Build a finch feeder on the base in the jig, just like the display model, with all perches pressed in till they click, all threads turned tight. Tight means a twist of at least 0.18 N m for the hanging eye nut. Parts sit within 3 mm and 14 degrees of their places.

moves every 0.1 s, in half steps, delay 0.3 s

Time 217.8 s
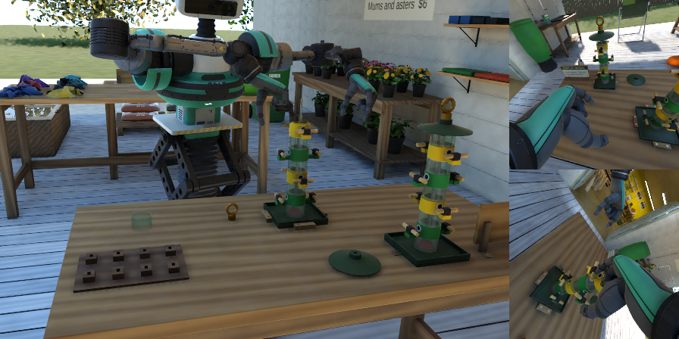C518 R517571570513595472596495527049t515504624i512592624m507544574r490540566l479539559e408518550 L581571601468590469431500572047t515495624i515411626m506456574r490460566l479461559e569533718

R502462499501500508500i504494501
R475464493507500506500i499500500
R442478482514500507500i497503499e443504504
R415502466523500507500i497504499e413522506
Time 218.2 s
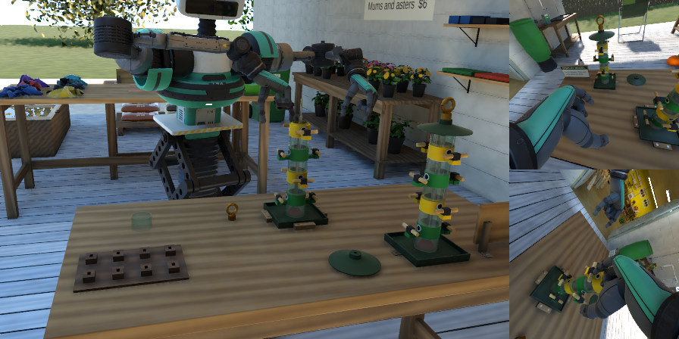C518 R518568569509596472596498526045t515504624i519586626m507544574r490540566l479539559e410515551 L581571600468590469431500572047t515495624i515411626m506456574r490460566l479461559e569533718

R397526454531500510500
R391544446538500512500
R391556446543500514500
R393564447548500514500
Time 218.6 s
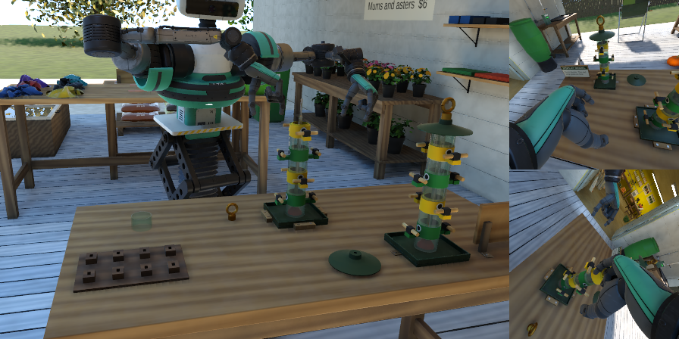C518 R505565565505599484596500526047t515504624i516588625m507544574r490540566l479539559e394520552 L581571601468590469431500572047t515495624i515411626m506456574r490460566l479461559e569534718

R394566448548500514500e446540522
R397566449545500513500
R401562454540500511500
R417554465530500509500
